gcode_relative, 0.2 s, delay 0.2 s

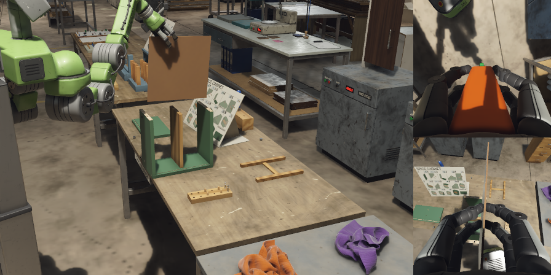R 664 111 608, 62 -13 -77, -16 -99 3, 0, tips 18 -2 143, 18 11 144, -18 7 145, -18 -5 145. L 10 732 298, -1 0 -100, -82 58 0, 35, tips 19 24 145, 18 -26 146, -18 -25 146, -18 26 146. Base. Camera -435 -1496 988, 58 72 -39, 78 -63 0

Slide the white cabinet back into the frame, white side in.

T1 G91 G1 X-3.6 Y-4.2 Z-22.2
T2 G91 G1 X0.0 Y0.0 Z0.0 A0.0 B0.0 C0.0 S20.1
